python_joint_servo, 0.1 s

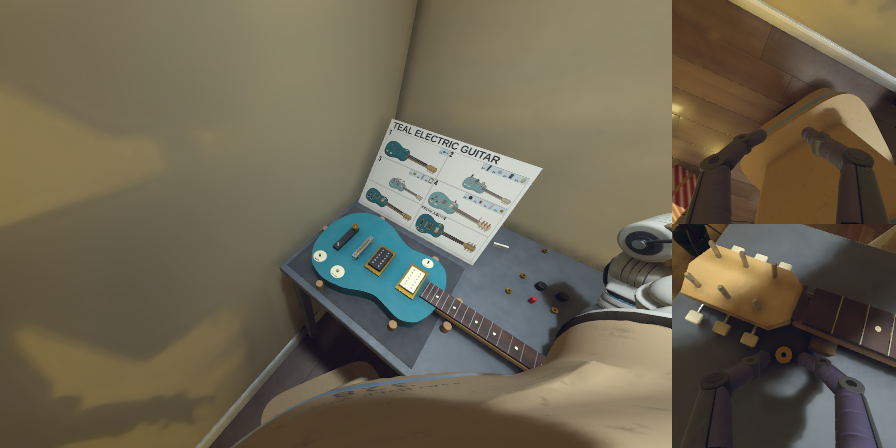R joints 45 100 -97 94 -64 21 30, -4 -543 783, -40 34 -85, 65 76 0, 32, tips 0 -24 146, 0 24 146. L joints 17 28 -121 52 1 -21 -96, 50 330 431, 0 0 -100, 84 -54 0, 40, tips 0 28 146, 0 -28 147. Torso joints 477. Base. Head -20 49. Camera 93 -29 1344, 62 -23 -75, -34 -94 0
right.servo_j([0.777, 1.744, -1.690, 1.644, -1.109, 0.372, 0.523])
right.gripper.move(0.032)
right.move_thumb(0.000, -0.024, 0.146)
right.move_index(0.000, 0.024, 0.146)
left.servo_j([0.292, 0.483, -2.111, 0.915, 0.009, -0.368, -1.673])
left.gripper.move(0.040)
left.move_thumb(0.000, 0.028, 0.146)
left.move_index(0.000, -0.028, 0.147)
torso.move(0.477)
base.move(0.000, 0.000, 0.000)
head.move(-0.351, 0.849)

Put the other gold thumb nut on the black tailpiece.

right.servo_j([0.766, 1.737, -1.720, 1.652, -1.061, 0.364, 0.538])
left.move_index(0.000, -0.028, 0.146)
